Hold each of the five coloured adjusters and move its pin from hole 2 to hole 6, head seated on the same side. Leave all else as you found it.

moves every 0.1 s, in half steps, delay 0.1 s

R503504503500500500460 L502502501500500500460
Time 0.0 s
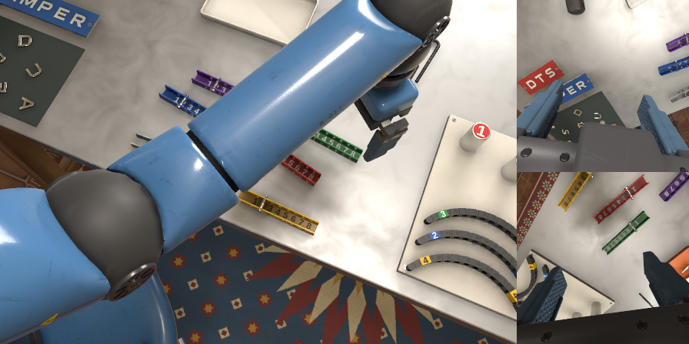C570 R536654323500600500455500589094e478601274 L452653388500600500545500411094e396620342

R503506503502504501460 L507504498500502500460
R500506500503508505460 L515506494500504500460
R494506498508516509460 L529510487500508497500
R490508497513524513460 L539512481499512494460
R487508494513530516460 L546512476499516494460
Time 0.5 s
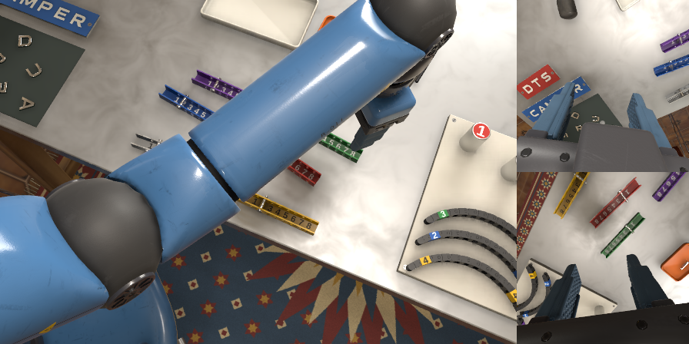C570 R534654323496600505463494593050e478602272 L456653386502600500541499409060e396620342

R487506494513530516500 L547510474499516494460
R488508495514530517500 L546512476499516494472
R488508495516530516500 L546514476499516494500
R488508495516530516500 L547512474499516494500
R488506495514532517500 L547512474499516494500
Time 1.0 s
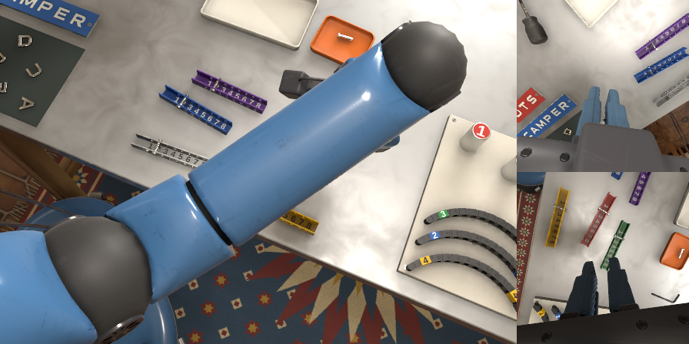C570 R530655320485597521493477597017e476605266 L468656379507600499527498404010e400619342

R488506495514530517500 L546512476499516494500
R488506495513530516500 L546512476499516494500
R488506495513530516500 L547512474499516494500
R489506494516530516500 L547512474499514494500
R489506494516530516500 L546512476499514494500
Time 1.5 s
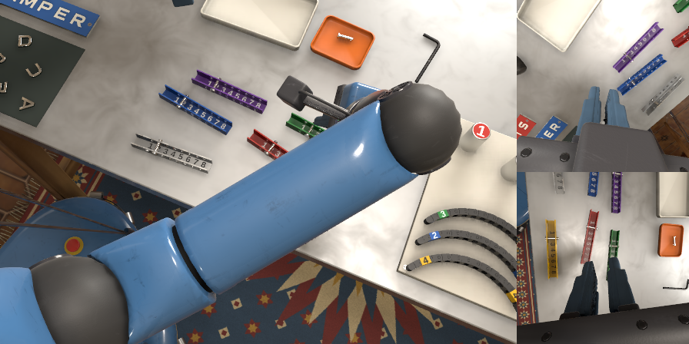C570 R526655319480590539525466591017e472610259 L480658371511599498511496401010e404618342

R489506494514530517500 L545512475499516494500
R488506495514530517500 L547512474499516494500
R491506495513532516500 L547512474499516494500
R491506495514530514500 L546512476499516494500
R489506494516530516500 L546512476499516494500
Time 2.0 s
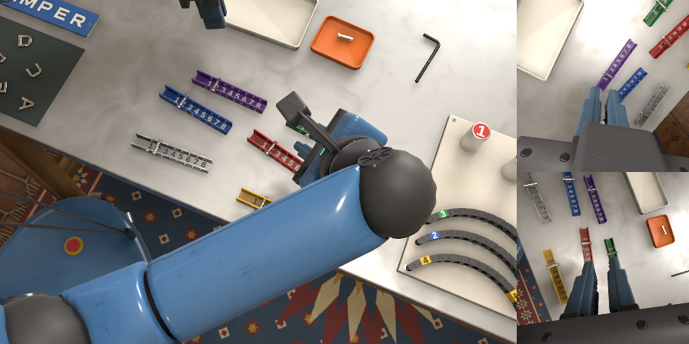C570 R522655317482580557555461573017e464614251 L492660364516599496496496400010e410617342

R489506494514530517500 L547512474499516494500
R492504494514530517500 L547512474499516494500
R492504494516530516500 L547512474501516496500
R492506494514532514500 L547512474501516496500
R491506492513532516500 L547512474499514494500
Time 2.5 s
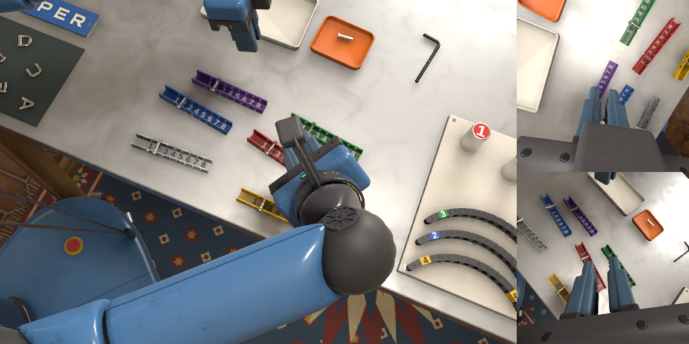C570 R518655314489568572579462548017e454618245 L504663356519598493481497402010e417614342

R492504491514530517500 L546512476499514494500
R494504492516530516500 L547512474499516494500
R494506492514530514500 L546512473499516494500
R492506491514530514500 L547514474499516494500
R492506491516530516500 L547518474499516494500
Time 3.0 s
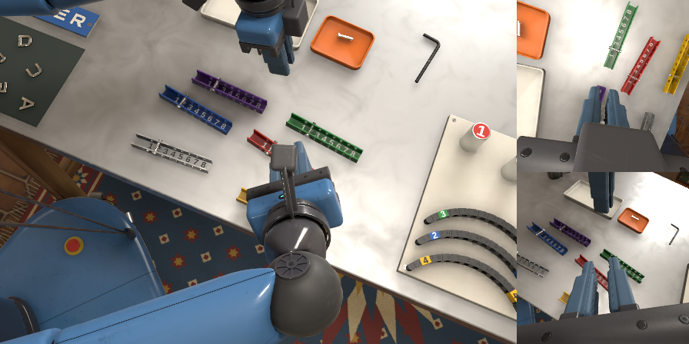C570 R516656312503557582594470518017e442620240 L515665348523597490467498406010e426611341

R492504491514530517500 L547522474499516494500
R492504491514530517500 L547526474499516494500
R495506491514532514500 L547526474499516494500
R495506491514532514500 L548526477499514494500
R493506489516530516500 L539526481498512496500
